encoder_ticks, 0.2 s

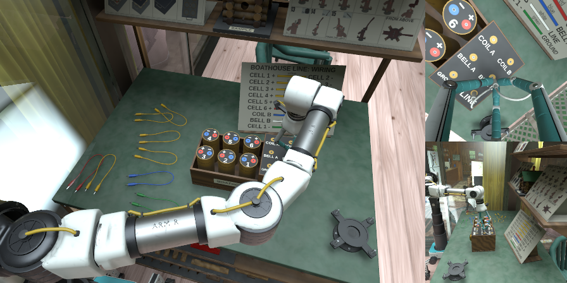R joints 91 75 -88 55 -95 81 -127, 546 -692 203, 15 -11 -98, 30 -94 15, 7, tips 0 -13 199, 7 4 199, -7 4 199. Torso joints 454. Base. Camera -80 -557 992, 60 14 -78, 19 -98 -3
3081,2901,1043,2679,973,2971,601,7,0,-13,199,7,4,199,-7,4,199,454,0,0,2048

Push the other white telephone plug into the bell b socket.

3067,2888,1044,2641,997,2970,575,0,0,-4,196,-4,-2,194,4,-3,194,454,0,0,2048
